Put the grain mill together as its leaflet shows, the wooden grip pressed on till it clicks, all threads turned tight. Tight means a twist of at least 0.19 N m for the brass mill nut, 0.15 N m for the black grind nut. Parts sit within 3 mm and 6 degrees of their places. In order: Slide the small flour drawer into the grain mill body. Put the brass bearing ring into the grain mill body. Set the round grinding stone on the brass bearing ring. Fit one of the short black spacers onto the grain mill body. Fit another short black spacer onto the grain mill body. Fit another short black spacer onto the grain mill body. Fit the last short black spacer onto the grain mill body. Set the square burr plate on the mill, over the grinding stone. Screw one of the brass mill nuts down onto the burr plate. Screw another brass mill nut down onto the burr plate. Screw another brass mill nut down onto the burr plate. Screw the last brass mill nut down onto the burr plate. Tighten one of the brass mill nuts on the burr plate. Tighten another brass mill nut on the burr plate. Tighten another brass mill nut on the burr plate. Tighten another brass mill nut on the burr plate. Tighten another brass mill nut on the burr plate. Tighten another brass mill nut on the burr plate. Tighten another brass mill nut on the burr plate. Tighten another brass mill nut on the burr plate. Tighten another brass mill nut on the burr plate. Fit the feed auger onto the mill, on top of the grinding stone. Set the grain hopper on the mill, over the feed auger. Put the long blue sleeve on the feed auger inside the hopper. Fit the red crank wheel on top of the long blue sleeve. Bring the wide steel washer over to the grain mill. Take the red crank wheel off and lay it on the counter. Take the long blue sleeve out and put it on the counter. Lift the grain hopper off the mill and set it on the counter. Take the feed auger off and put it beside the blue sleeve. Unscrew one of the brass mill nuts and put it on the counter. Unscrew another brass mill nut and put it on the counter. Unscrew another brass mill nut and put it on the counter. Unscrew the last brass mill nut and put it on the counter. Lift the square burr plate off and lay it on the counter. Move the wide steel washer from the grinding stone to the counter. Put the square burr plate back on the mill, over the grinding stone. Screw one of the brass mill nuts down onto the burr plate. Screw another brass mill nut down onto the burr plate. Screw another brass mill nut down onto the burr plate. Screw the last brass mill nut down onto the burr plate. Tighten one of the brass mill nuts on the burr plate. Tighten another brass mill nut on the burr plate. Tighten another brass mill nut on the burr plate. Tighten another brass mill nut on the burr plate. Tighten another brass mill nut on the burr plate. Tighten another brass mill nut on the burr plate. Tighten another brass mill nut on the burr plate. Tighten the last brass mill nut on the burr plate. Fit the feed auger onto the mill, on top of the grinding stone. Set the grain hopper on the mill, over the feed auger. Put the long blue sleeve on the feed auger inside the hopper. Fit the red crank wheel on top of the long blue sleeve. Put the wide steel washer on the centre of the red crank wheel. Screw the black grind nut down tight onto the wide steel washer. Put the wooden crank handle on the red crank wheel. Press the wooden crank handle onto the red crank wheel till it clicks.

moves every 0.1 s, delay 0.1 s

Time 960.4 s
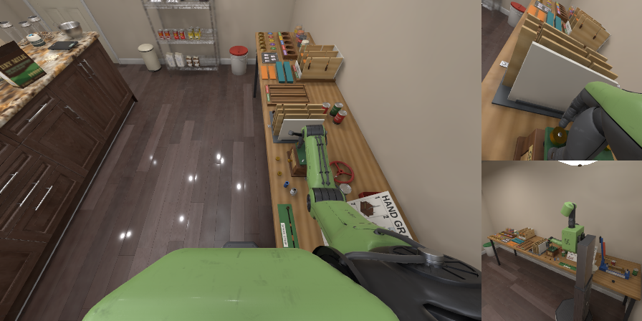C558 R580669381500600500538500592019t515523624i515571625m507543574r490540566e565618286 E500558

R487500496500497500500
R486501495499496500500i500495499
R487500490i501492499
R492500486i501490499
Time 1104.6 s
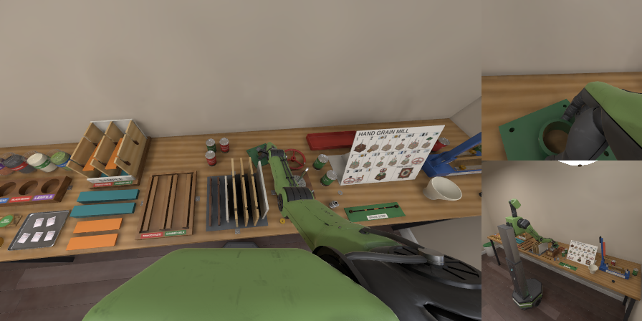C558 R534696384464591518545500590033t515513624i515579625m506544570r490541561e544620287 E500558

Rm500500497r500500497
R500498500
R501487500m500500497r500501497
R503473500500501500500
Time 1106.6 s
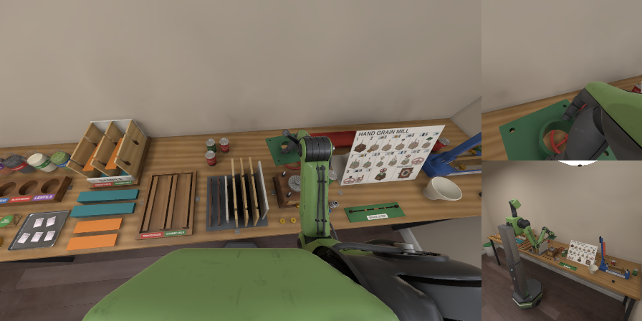C558 R550629346468591526562499579034t515514624i515580625m506546562r490543556e558632258 E500558

R499487481500501500500
hold
hold
hold
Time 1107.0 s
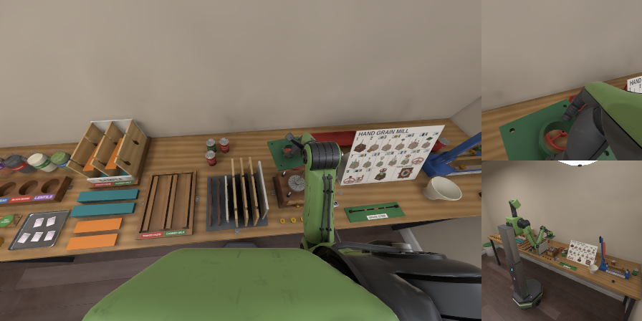C558 R550625340468591526563500578034t515514624i515580625m506546562r490543556e559633255 E500558

hold
R499498499
B500500495
B500500481
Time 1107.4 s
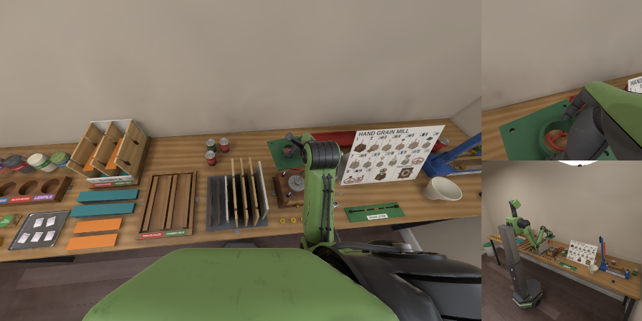C558 R550625340468591526563500578034t515514624i515580625m506546562r490543556e559633255 E500558

B500500462
R501499499 B500500449
B500500447
B500500456
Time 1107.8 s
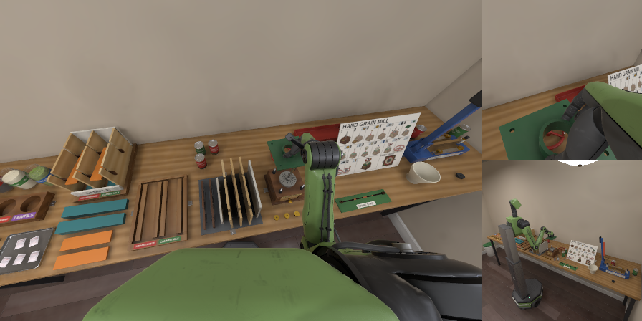C558 R550625340468591526563500578034t515514624i515580625m506546562r490543556e559633256 E500558

B500500474
hold
R497499501
hold
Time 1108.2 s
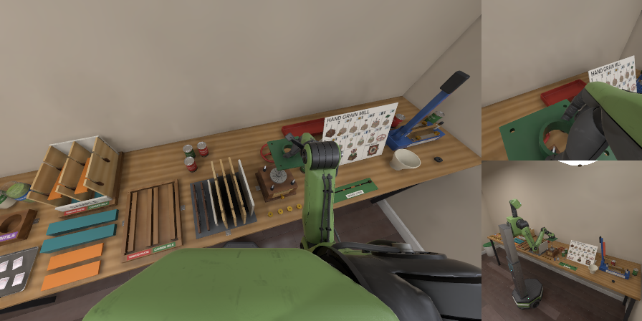C558 R550625340468591526563500578034t515514624i515580625m506546562r490543556e559633255 E500558

R500498500
R501498499
hold
hold
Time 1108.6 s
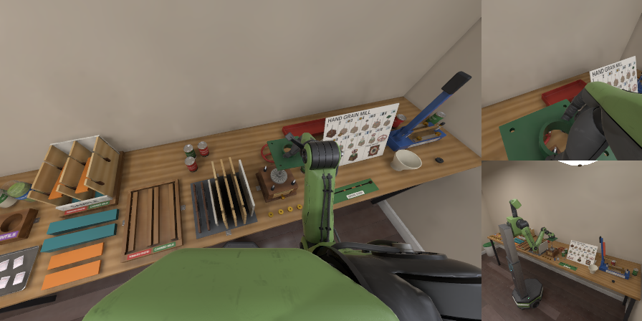C558 R550625340468591526563500578034t515514624i515580625m506546562r490543556e559633255 E500558

hold
R499503496501501501500
R499507493501501502500
R499511493
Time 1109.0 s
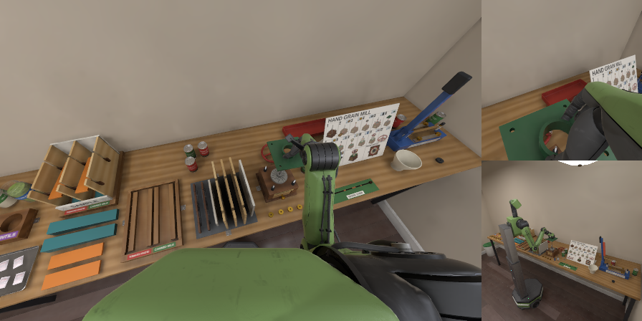C558 R550626339468591527563500577034t515514624i515580625m506546562r490543556e559633253 E500558

R499511496
R500507499
R500502500
hold
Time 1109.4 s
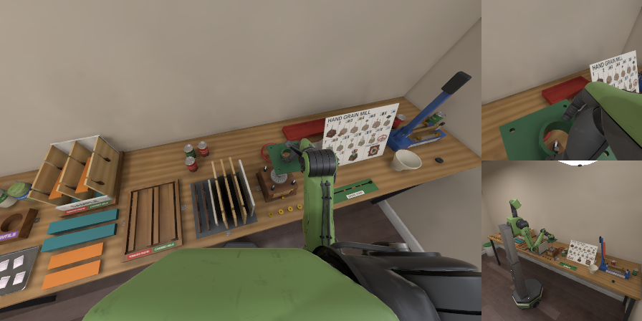C558 R550630338467590527563500577034t515514624i515580625m506546562r490543556e559634249 E500558

hold
R499509500500499500500
R499521500
R500530500500498500500
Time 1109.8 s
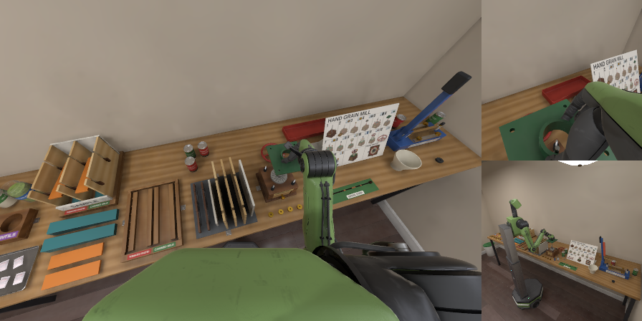C558 R550635338467591526563500578034t515514624i515580625m506546562r490543556e559634245 E500558

R500532500
R500534500500498500500
R499534500500498499500
R499533499500498499500
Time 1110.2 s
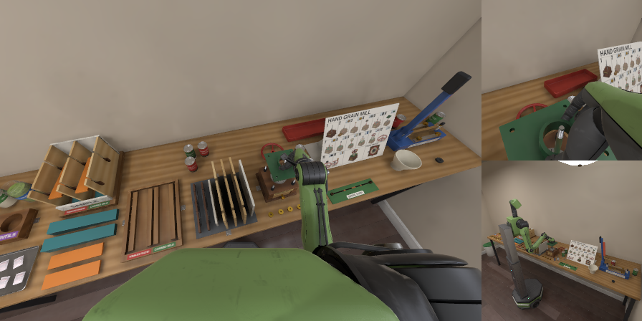C558 R550648338466591525561500580034t515514624i515580625m506546562r490543556e559635239 E500558

R500531499500498500500
R500525500
R500518500500499500500
R500509500
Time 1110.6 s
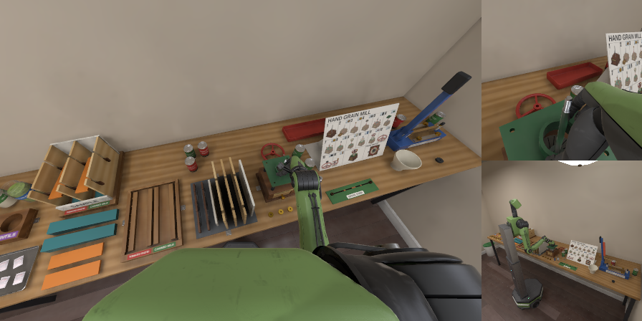C558 R549660338466591525559500581034t515514624i515580625m506546562r490543556e558635234 E500558

R500503499
hold
hold
R500500500
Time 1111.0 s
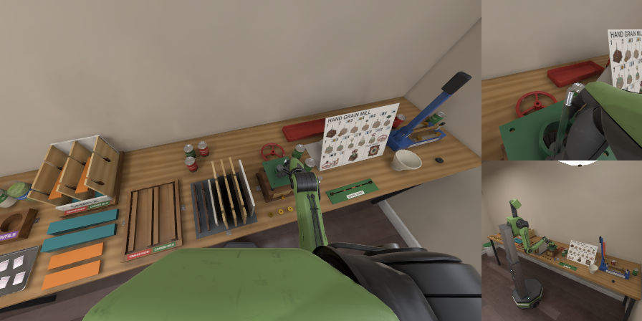C558 R550662338466591524558500581034t515514624i515580625m506546562r490543556e558635234 E500558

R500503500
R500504500
R500504499
R500503499
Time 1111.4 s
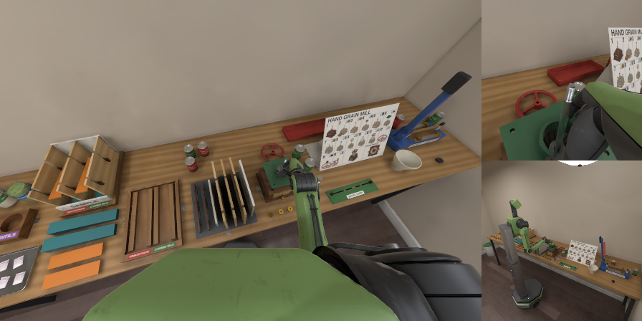C558 R550663338466591524558500581034t515513624i515580625m506546562r490543556e558635233 E500558

R500505500
hold
hold
hold
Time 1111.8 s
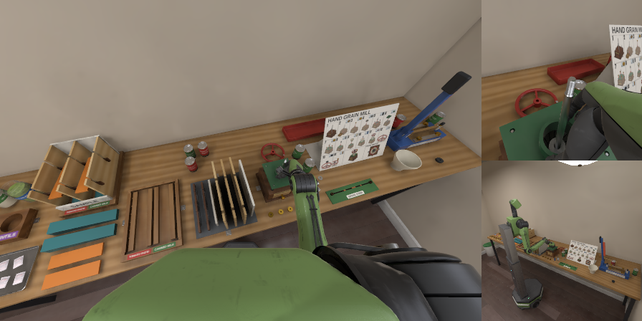C558 R550665338466591524558500581034t515513624i515579625m506546562r490543556e557635233 E500558

R499503500501500500500
R499507500
R499510500
R500509500
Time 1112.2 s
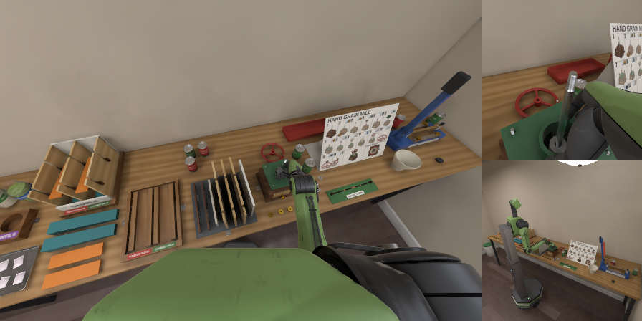C558 R550667338466591525558500581034t515513624i515579625m506546562r490543556e557635233 E500558

R500506500500500500500
hold
R499499500
hold
R499500500t503517498i502483497
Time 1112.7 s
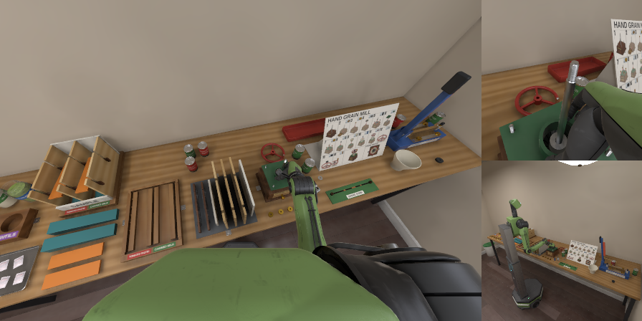C558 R550669338465591525558500581034t515513624i515579625m506546562r490543556e557635232 E500558

Rt501506500i501494500
R500499500t500499500i500501500
R500497500t500498500i500502500
R500494500t500497500i500503500
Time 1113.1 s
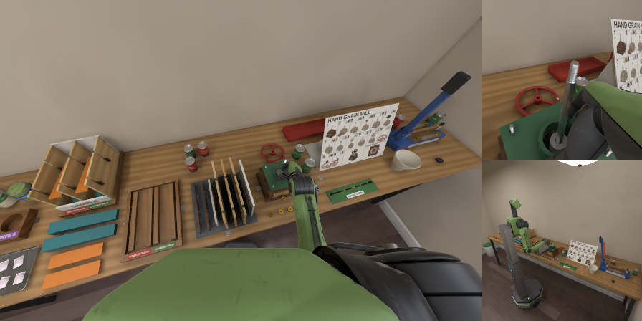C558 R550669338465591525558500581037t515511624i515581626m506546562r490543556e557635232 E500558

R500482500500501500500t500497500i500504500
R500469500t500494500i500507500m500499505r500498504
R500456500500502500500t500496500m500499506r500499505
R500448500500502500500m500500506r500499505
